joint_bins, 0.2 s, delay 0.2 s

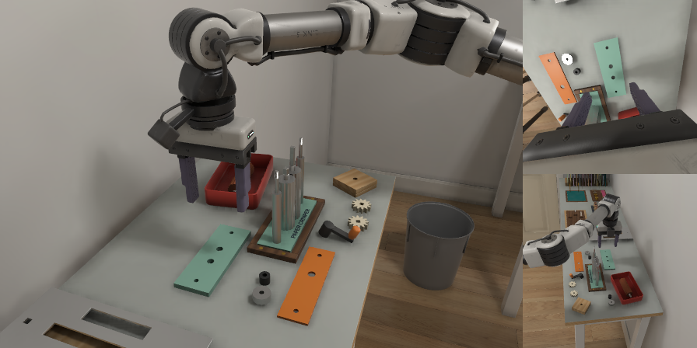R joints 6 105 -93 68 -75 93 -38, 785 301 110, 0 0 -100, 98 18 0, 69. Torso joints 533. Base. Camera 449 726 451, 46 -74 -49, -86 -51 -2

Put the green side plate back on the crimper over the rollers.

127 122 124 129 124 123 130 160 128 128 128 128
